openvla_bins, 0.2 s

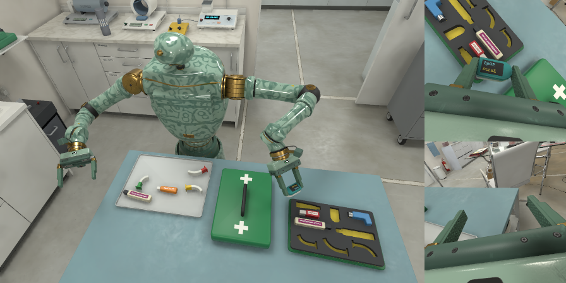R -515 146 963, 27 82 -50, -96 22 -16, 110. L 295 172 926, 36 93 5, -88 36 -31, 58. Base. Camera 931, -4 -70 -72

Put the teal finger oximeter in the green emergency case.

128 128 128 128 128 128 255 164 136 120 124 98 93 112 128 128 128
